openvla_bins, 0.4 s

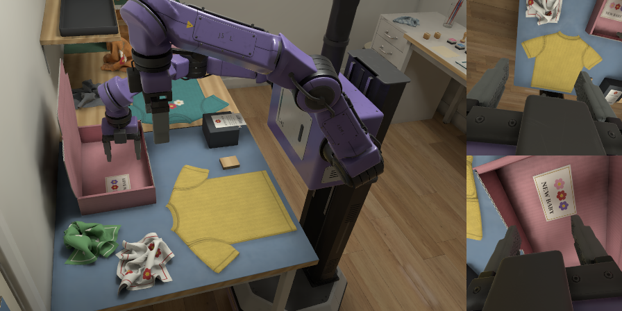R -323 -2 1154, -8 76 64, -98 7 -20, 72. L -151 -68 772, -7 76 65, -31 -63 71, 94. Base. Camera 896, 7 -76 -64

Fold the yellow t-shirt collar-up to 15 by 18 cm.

173 113 134 124 163 158 162 128 128 128 128 128 128 255 128 128 128
